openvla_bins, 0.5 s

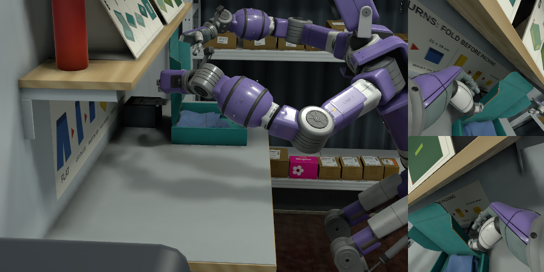R -52 -289 2163, -7 74 -67, -100 -2 8, 25, tips 15 27 124, 21 67 125, 4 67 126, -12 68 122. L -77 -162 1802, 8 -2 100, 100 3 -8, 25, tips 15 -27 124, 21 -67 126, 4 -68 125, -12 -67 122. Base. Camera 655, 1 -94 -33

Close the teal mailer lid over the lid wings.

109 127 127 122 106 122 67 128 128 128 128 128 128 128 128 128 128 128 128 109 125 133 128 154 138 67 128 128 128 128 128 128 128 129 128 128 128 128 128 128 128
